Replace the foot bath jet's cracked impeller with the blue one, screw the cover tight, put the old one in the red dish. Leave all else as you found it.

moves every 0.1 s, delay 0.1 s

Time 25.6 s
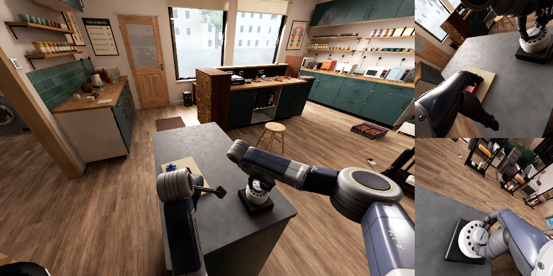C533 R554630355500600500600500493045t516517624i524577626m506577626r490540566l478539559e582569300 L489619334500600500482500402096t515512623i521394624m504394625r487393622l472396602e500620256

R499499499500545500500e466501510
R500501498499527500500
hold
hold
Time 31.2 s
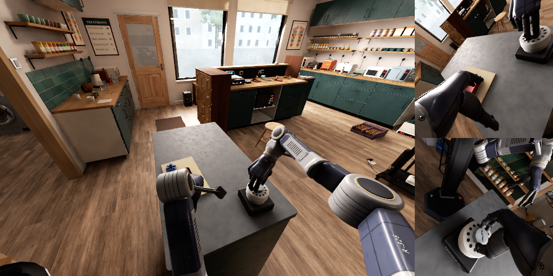C533 R554629354500600500418500442034t514521624i524570625m505570625r490543556l478542551e583573298 L489619334500600500482500402096t515512623i521394624m504394625r487393622l472396602e500620256

R500499498500513500500t501498500i500503500m500502500
R500500498500528500500t502497500i500504500m500503500
R500500499500543500500t501496500i500505500m500505500r500499501l500500501e545509469
R500499499500549500500t501497500m500505500r500498504l501498503
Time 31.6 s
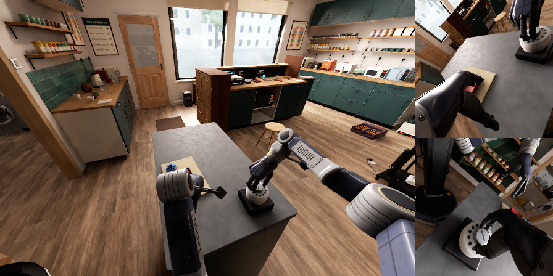C533 R554629354501600500405501470040t514518624i524574626m505573625r490543556l478542551e592575294 L489619334500600500482500402096t515512623i521394624m504394625r487393622l472396602e500620256

R498499498500550501500t500499500m501504500l500499503e540505462
R497498499501550501500m501501500r500498506l501498505
R497498500501548501500r500500504l500499503e526489471
R497498500501543501500r500500504e518477480
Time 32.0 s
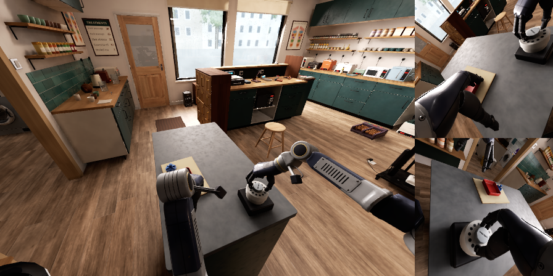C533 R554629354501600499406501535046t515516624i524576626m506578625r490541560l478540554e609577278 L489619334500600500482500402096t515512623i521394624m504394625r487393622l472396602e499620256

R498498499501537501500r500500502l500500502
R498499499501534500500r500500502e505467494
R498499499500533500500r500500502
R498499499500531501500l500500502e492463507
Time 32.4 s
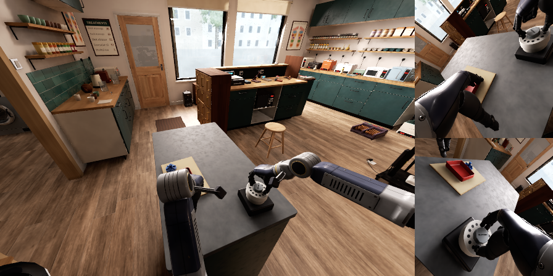C533 R554629355501600500447501585046t515516624i524577626m506577625r490541564l478540558e615565272 L489620334500600500482500402096t515512623i521394624m504394625r487393622l472396602e499620256

R498499498500530501500r500499501
R498499498500532500500
R499499499500535500500e484491517
R499499500500538500500
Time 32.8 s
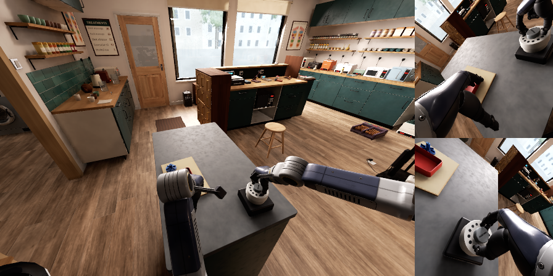C533 R554629354500600500493500600046t515516624i524577626m506577625r490540566l478539559e611552275 L489620334500600500482500402096t515512623i521394624m504394625r487393622l472396602e500620256

R499499500500543500500e476500526
R498499500500548500500
R498499500500550499500e465506532
R498500499500550499500
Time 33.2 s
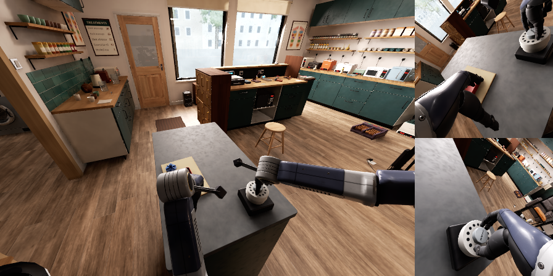C533 R554629355500600500548500587046t515516624i524577626m506577625r490540566l478540559e601552286 L489619334500600500482500402096t515512623i521394624m504394625r487393622l472396602e500620256

R499500499499550500500e462511527
R499500498499550500500
R499500498499550500500e463515520
R498500498499550500500
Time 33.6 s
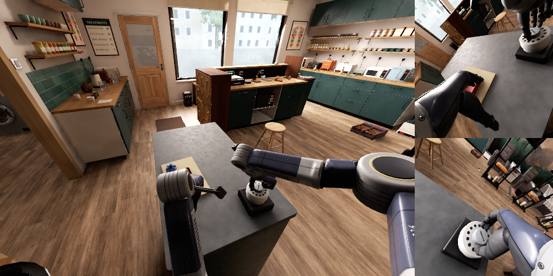C533 R554629355500600501598500521046t515516624i524577626m506577625r490540566l478540559e586556298 L489620334500600500482500402096t515512623i521394624m504394625r487393622l472396602e500620256

R498500498499550500500
R499501498500546500500
R500500498500528500500
hold
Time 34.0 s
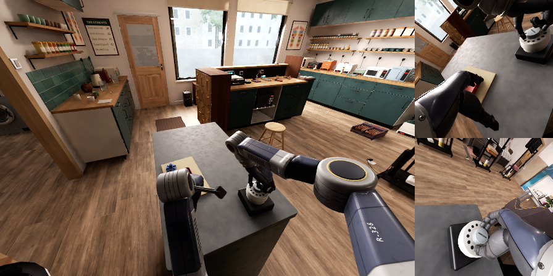C533 R554629354500600500588500452046t515516624i524577626m506577625r490540566l478540559e572564303 L489619334500600500482500402096t515512623i521394624m504394625r487393622l472396602e500620256

hold
Rt500505500i500495500m500495500
R499500499500500500500t500511500i500494500m500489500
Rt500505500m500495500
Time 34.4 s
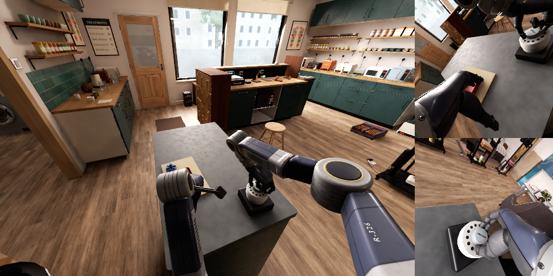C533 R554629354500600500587500450041t515518625i524574626m506575626r490540566l478540559e570565304 L489619334500600500482500402096t515512623i521394624m504394625r487393622l472396602e500620256

Rt500499500i500494500m500494500
Rt501509498i499495499m500496498
Rt502525493i498488497m499488496r500501498l501500498
Rt504540485i498482494m499483492r500500497
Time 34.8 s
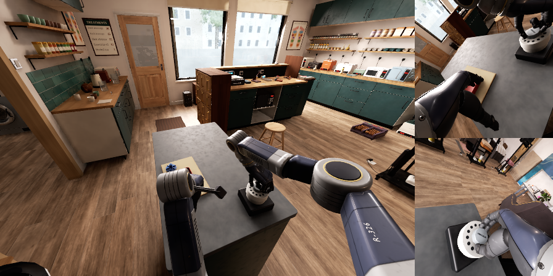C533 R554629354500600500587500450035t515520625i524571626m506570626r490540566l478540559e570565304 L489619334500600500482500402096t515512623i521394624m504394625r487393622l472396602e500620256

Rt505542483i498480494m499481492l501501497
R500499499500496500500t505542483i498478493m500480492r500500497e500496500
R500499499500477500500t505540483r500500497l501500498e512488496
R500499499501457500500t505538485i497480494m499482493r500500497l500500498
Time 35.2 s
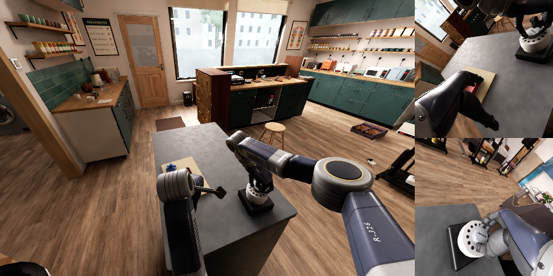C533 R554629354500600500590500456032t514523624i525570625m507570625r490540562l479540556e570565304 L489619334500600500482500402096t515512623i521394624m504394625r487393622l472396602e500620256

R500499499500448500500t505534488i496482495m499483494r500500497l500500498
R500499500500446500500t505531490i497484495m499485494l500500498e535481484
R500499499500446500500t504528491i498485496m500486495r500501497l500501498
R499499499500446500500t504526492i498486496m500488495l500501498e538484476
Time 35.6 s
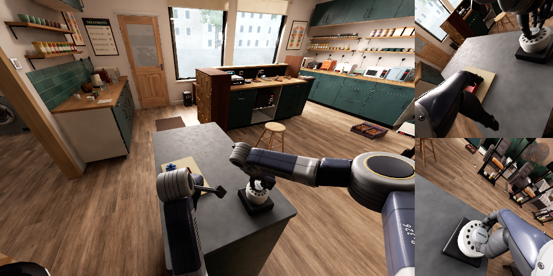C533 R554629355500600500594500533033t515523624i524571625m506569625r490540559l479540554e584557299 L489619334500600500482500402096t515512623i521394624m504394625r487393622l472396602e500620257

R499499500500446500500t503525493m500488496l500501498
R498499499500446501500t502524493i498486497r499501499e539492468
R498499499500446501500t502527492i499485496
R497499498500448500500t502528492m499487495r499501499e528493470
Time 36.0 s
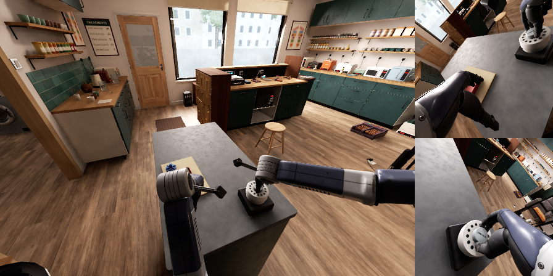C533 R554629355500600499539500592033t515523624i524571626m506570625r490541557l478541552e601551286 L489619334500600500482500402096t515512623i521394624m504394625r487393622l472396602e500620257

R497499498500456500500t502529491i498483496m499486495r500501499e517491478
R497499498500465501500r500502499
R497499498500470501500
R497499498500470501500
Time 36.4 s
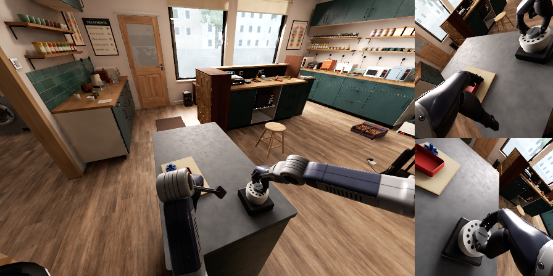C533 R554629354501600500477500597033t515523624i524572626m505570625r490543556l478541551e610549275 L489619334500600500482500402096t515512623i521394624m504394625r487393622l472396602e500620256

R498499498499470501500
R498499498499470500500t503527492e508542496
R497499498499470500500
R498499497499466501500
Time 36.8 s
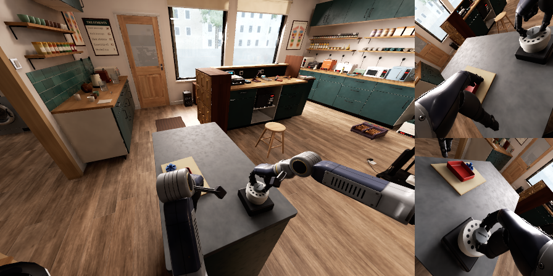C533 R554629355501600501436500577033t515523624i524572626m505570625r490543556l478541551e614562272 L489619334500600500482500402096t515512623i521394624m504394625r487393622l472396602e500620256

R498499497499461501500t502526492i498484496m501486495
R498499497499457500500e479518526
R498499497499452500500t502525493
R498499497499447499500m500486495
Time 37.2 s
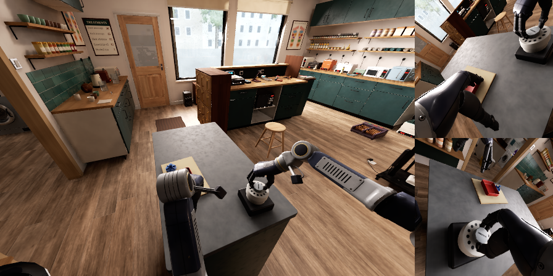C533 R554629355500600501404500527033t514523624i524572626m506570626r490543556l478541551e610574277 L489619334500600500482500402096t515512623i521394624m504394625r487393622l472396602e500620256

R498500497499445499500e449495544
R499499497499450499500i498485496
R499497497499464500500
R499496497499479500500
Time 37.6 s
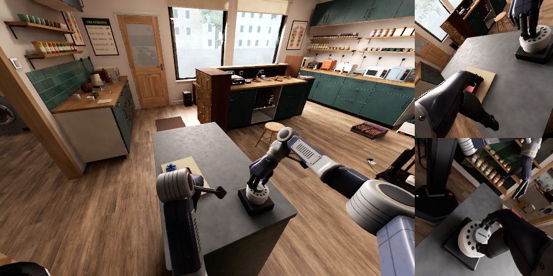C533 R554628355500600501409500459033t513522624i524571626m506570625r490543556l478541551e591573294 L489619334500600500482500402096t515512623i521394624m504394625r487393622l472396602e500620256

R499497498500490499500t504527492m499487495
hold
hold
Rt504528492i499485496
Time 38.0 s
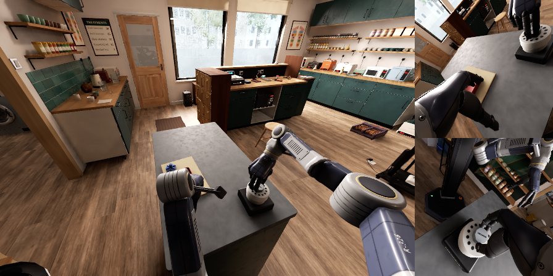C533 R554627354500600500419500441033t514522625i523571626m506569625r490543556l478541551e583572299 L489619334500600500482500402096t515512623i521394624m504394625r487393622l472396602e500620256

hold
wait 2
R498498498
hold
R499499498
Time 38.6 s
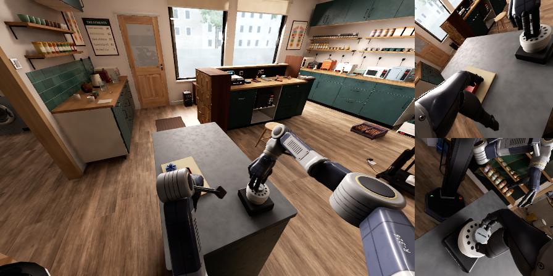C533 R554627354500600500419500441033t515522625i524571626m506569625r490543556l478541551e583572299 L489619334500600500482500402096t515512623i521394624m504394625r487393622l472396602e500620256

hold
hold
Lr500504501
Li501500500m501500500r500524499l501512505
Li502500500m502500500r501558481l505543504
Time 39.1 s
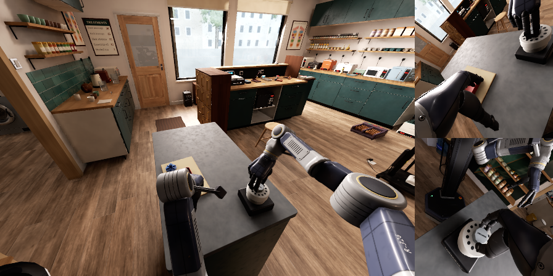C533 R554627354500600500419500441033t515522625i524571626m506569625r490543556l478541551e584572299 L489619334500600500482500402096t515512623i521394624m504394625r487396622l472396602e500620256

Lr502560455l507563481
Li502500500r502539451l505551456
Lr502512467l503523458
hold
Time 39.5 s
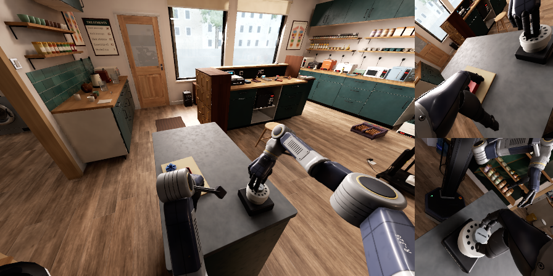C533 R554627354500600500419500441033t515522625i524571626m506569625r490543556l478541551e584572299 L489619334500600500482500402096t515512623i523395624m506394625r489460576l478462576e500620256

Ll500499491
R499498499500501500500 Lt500495501i500509501m500506500r500499495l500499495
R499495498500504500500 Lt500488501i500515501m500512500
R499490498500508500500 Li500514500m500512500
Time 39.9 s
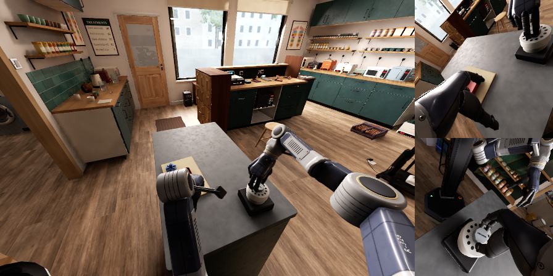C533 R554627354500600500418500443033t515522625i524571626m506569625r490543556l478541551e584572299 L489619334500600500482500402096t515509624i524400625m506397625r490460568l478461560e500620256

R500486499500512500500e513493494 Lt500487500i500511500m500512500
R500484500500515500500 Lt500487500i500512500m500512500
R502485501500516500500 Lt500486500i500513500m500512500
R504487504500517501500t503528491m500488496 Lt500487500i500512500m500512500
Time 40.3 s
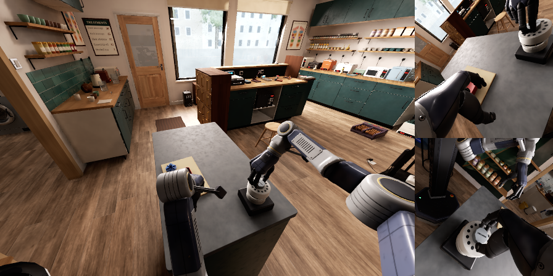C533 R554621355500600500409500459033t515522625i524571626m506569625r490543556l478541551e590569296 L489619334500600500482500402063t515493624i524417625m506413625r490460566l479461560e500620256

R506491508500517501500 Lt500489500i500512500m500512500
R507495510500517500500 L502500500t500490500i500512500m500512500
R508497512500517500500i497484495 L511500503500501500500t500491500i500505500m500512500
R510498513501517500500 L522499506500502500500t500491500i500505500m500505500
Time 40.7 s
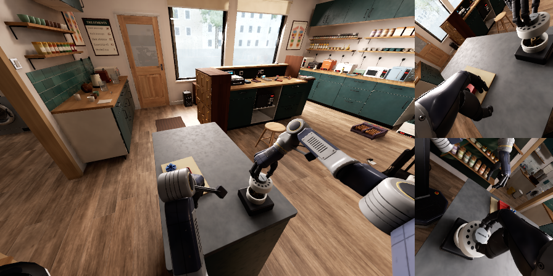C533 R557618359500600499401500485033t515522624i525571626m506570625r490543556l478541551e595569292 L490619335500600500482500402034t515479624i524432625m506428625r490460566l479461560e500620256

R511499514501517500500e504498497 L534499510500503500500t500497500m500505500
R511500514500517500500t503530490i498483495m500487495e502497498 L544499513500504500500t500497500
R511499514500518500500t503531490m500486495e503497498 L548500515501504500500t500497499i500502499m500503499
R510499514500517499500i498482495 L549500516501504499500t499500500i499500500m500501500
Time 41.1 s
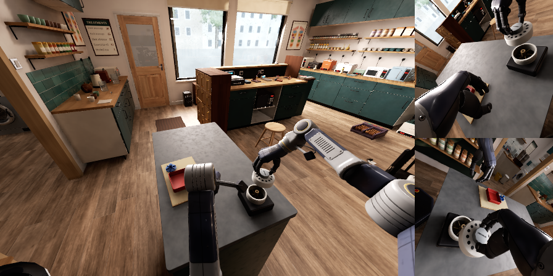C533 R562618366499600500401499512033t515522624i524571625m506569625r490543556l478541551e597569291 L507619340499600499477499403024t515474624i524435625m506434625r490460566l479461560e503617256

R509499513500517499500 L549499515500505499500t500497499i500502499m500502499
R509499513501517500500t503530490i498483495 L548499515500505500500t501491498i499504499m500505499r500500497l500500498e512483508
R510499514501517500500 L548499515501504500500t502485496i499508498m500507497l501500497e511482509
R510499514500517500500 L549500515501504499500t500503501i500498501m501498501r500500499l501500500e510483512
